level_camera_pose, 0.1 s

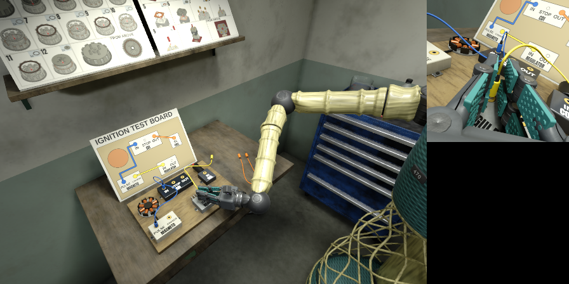R -71 716 591, -93 15 33, 33 1 94, 11. Camera 803, -2 61 79, 100 3 0
R482679398407515533533501594011

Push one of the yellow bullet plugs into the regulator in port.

R483681398407515533533501594000
